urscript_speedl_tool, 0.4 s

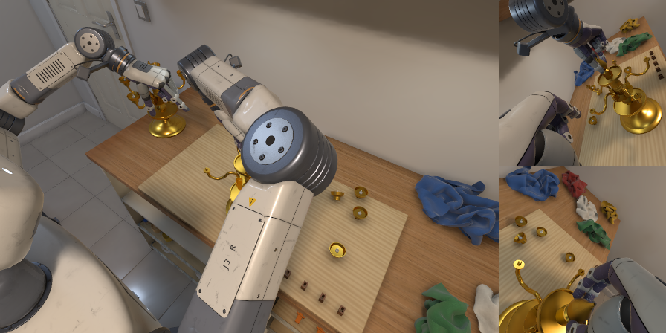R -7 470 483, 0 100 0, 86 0 -52, 26, tips 16 26 124, 24 67 125, 6 67 125, -10 43 56, -22 42 50. L -224 438 611, 28 96 -6, -94 28 21, 64, tips 15 8 124, 15 -99 126, 6 -43 74, -10 -40 66, -22 -39 59. Base. Camera 1603, -1 74 67, 100 1 0

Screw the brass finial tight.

speedl(in_tool([0.001, 0.001, 0.001, 0.00, 0.00, -1.22]), a=5) # right
rq_move(163) # right
set_thumb([0.000, -0.021, 0.003]) # right
set_index([0.001, 0.016, 0.001]) # right
set_middle([0.000, 0.017, 0.002]) # right
set_ring([0.000, 0.000, 0.000]) # right
set_little([0.000, 0.000, 0.000]) # right
speedl(in_tool([0.000, 0.000, 0.000, 0.00, 0.00, 0.00]), a=5) # left
rq_move(85) # left
set_thumb([0.000, 0.000, 0.000]) # left
set_index([0.000, 0.000, 0.000]) # left
set_middle([0.000, 0.000, 0.000]) # left
set_ring([0.000, 0.000, 0.000]) # left
set_little([0.000, 0.000, 0.000]) # left
set_base([0.000, 0.000, 0.000])
